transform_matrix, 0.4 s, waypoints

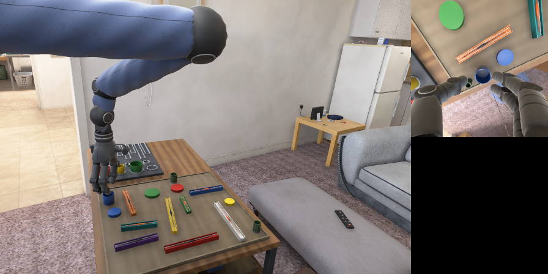R 550 -204 83, 1 1 -100, -92 -39 -1, 50, tips 0 -37 177, 15 35 178, -15 35 178. Base. Camera -41 -923 616, 82 45 -35, 49 -87 5
matrix: 0.386 -0.922 0.006 0.550 -0.922 -0.386 0.009 -0.204 -0.006 -0.009 -1.000 0.083; gripper: 0.050; thumb: 0.000 -0.037 0.177; index: 0.015 0.035 0.178; middle: -0.015 0.035 0.178
base: 0.000 0.000 0.000

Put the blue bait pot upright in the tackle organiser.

matrix: 0.387 -0.922 0.000 0.545 -0.922 -0.387 0.008 -0.211 -0.008 -0.003 -1.000 0.076; gripper: 0.049
